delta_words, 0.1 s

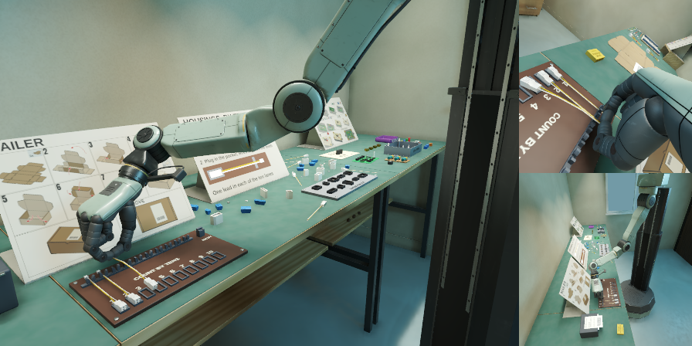R -310 343 615, -7 99 -15, -53 -16 -83, 0, tips 26 50 128, 27 63 130, 8 54 76, -14 51 68. Base. Camera 1157, 0 26 96, 100 2 0

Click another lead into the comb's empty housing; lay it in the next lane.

R right 2 down 6 near 1 tipaway 1 cw 1t501511494i500491495m500499501r500499501 B500500500
